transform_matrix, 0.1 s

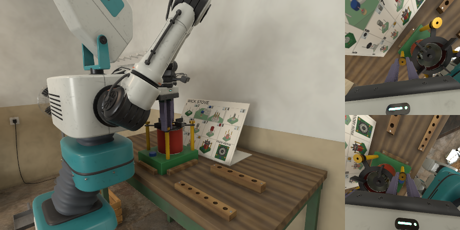R 320 -47 195, 0 0 -100, -96 -28 0, 24. L 469 104 194, 0 0 -100, -67 -74 0, 24. Base. Camera -178 -694 398, 62 76 -18, 77 -64 -3
right matrix: 0.277 -0.961 0.001 0.320 -0.961 -0.277 0.000 -0.047 0.000 -0.001 -1.000 0.195; gripper: 0.024
left matrix: 0.738 -0.675 -0.003 0.469 -0.675 -0.738 0.002 0.104 -0.003 0.000 -1.000 0.194; gripper: 0.024
base: 0.000 0.000 0.000

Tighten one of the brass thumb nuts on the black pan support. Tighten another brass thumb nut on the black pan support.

right gripper: 0.034
left gripper: 0.039
